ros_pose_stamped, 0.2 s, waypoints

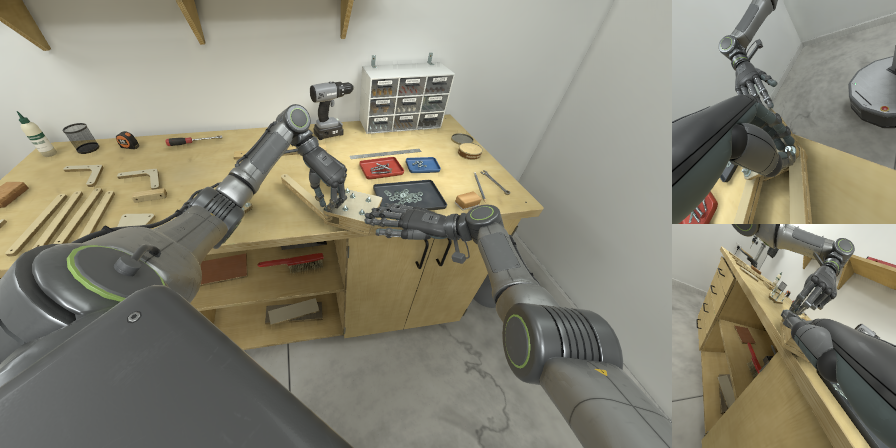R 682 244 910, -3 39 -92, -10 92 39, 27, tips 66 123 89, 30 164 123, 5 172 131, -20 166 123, -47 145 104. L 643 466 980, 0 0 -100, -9 100 0, 9, tips 19 -42 148, 29 -68 149, 7 -70 149, -12 -51 66, -26 -50 61. Camera 123 51 1545, 58 42 -70, 59 -81 0
right_pose: {position: {x: 0.6822, y: 0.2437, z: 0.9101}, orientation: {x: 0.050, y: -0.979, z: -0.197, w: 0.007}}
right_gripper: {position: 0.0274}
right_thumb: {thumb_x: 0.0664, thumb_y: 0.1232, thumb_z: 0.0890}
right_index: {index_x: 0.0300, index_y: 0.1642, index_z: 0.1232}
right_middle: {middle_x: 0.0055, middle_y: 0.1725, middle_z: 0.1308}
right_ring: {ring_x: -0.0198, ring_y: 0.1659, ring_z: 0.1229}
right_little: {little_x: -0.0471, little_y: 0.1447, little_z: 0.1037}
left_pose: {position: {x: 0.6432, y: 0.4657, z: 0.9796}, orientation: {x: 0.043, y: -0.999, z: -0.002, w: 0.002}}
left_gripper: {position: 0.0089}
left_thumb: {thumb_x: 0.0188, thumb_y: -0.0422, thumb_z: 0.1479}
left_index: {index_x: 0.0285, index_y: -0.0679, index_z: 0.1486}
left_middle: {middle_x: 0.0071, middle_y: -0.0700, middle_z: 0.1493}
left_ring: {ring_x: -0.0120, ring_y: -0.0512, ring_z: 0.0665}
left_little: {little_x: -0.0261, little_y: -0.0496, little_z: 0.0606}

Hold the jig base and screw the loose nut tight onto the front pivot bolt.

right_pose: {position: {x: 0.6813, y: 0.2432, z: 0.9060}, orientation: {x: 0.050, y: -0.982, z: -0.185, w: 0.009}}
right_gripper: {position: 0.0121}
right_thumb: {thumb_x: 0.0664, thumb_y: 0.1231, thumb_z: 0.0891}
right_index: {index_x: 0.0303, index_y: 0.1650, index_z: 0.1223}
right_middle: {middle_x: 0.0058, middle_y: 0.1623, middle_z: 0.1386}
right_ring: {ring_x: -0.0195, ring_y: 0.1656, ring_z: 0.1229}
right_little: {little_x: -0.0472, little_y: 0.1450, little_z: 0.1039}
left_pose: {position: {x: 0.6424, y: 0.4665, z: 0.9789}, orientation: {x: 0.239, y: -0.971, z: -0.001, w: 0.000}}
left_gripper: {position: 0.0170}
left_thumb: {thumb_x: 0.0183, thumb_y: -0.0384, thumb_z: 0.1480}
left_index: {index_x: 0.0286, index_y: -0.0739, index_z: 0.1488}
left_middle: {middle_x: 0.0071, middle_y: -0.0735, middle_z: 0.1494}
left_ring: {ring_x: -0.0120, ring_y: -0.0485, ring_z: 0.0717}
left_little: {little_x: -0.0256, little_y: -0.0475, little_z: 0.0652}
